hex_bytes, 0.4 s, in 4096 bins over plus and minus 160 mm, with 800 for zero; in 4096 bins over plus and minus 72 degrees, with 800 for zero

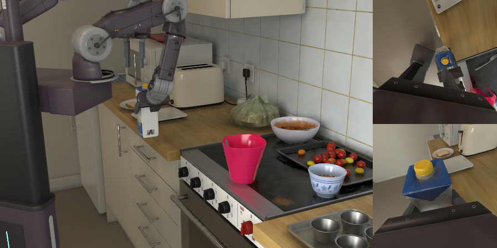R -168 501 1814, -31 54 78, 93 0 36, 67. L -200 324 1803, -4 100 -6, 98 3 -22, 42. Camera 636, -1 30 95, 100 2 0

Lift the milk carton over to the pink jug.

8057958038008008007B98279449877F48598FE9E4
